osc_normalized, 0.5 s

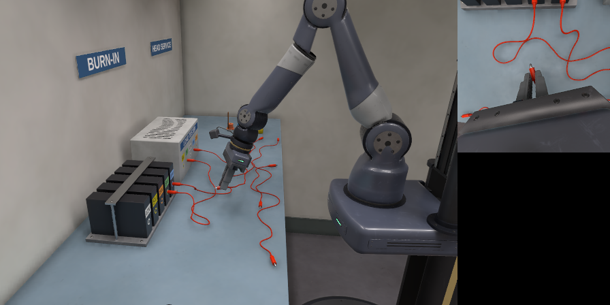R 487 -65 86, 36 7 -93, 22 -98 1, 10. Camera 446 864 557, 3 -93 -37, -100 -3 1

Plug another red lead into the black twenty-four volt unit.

[0.623, 0.287, -0.023, 0.007, 0.011, -0.400, 1.00]
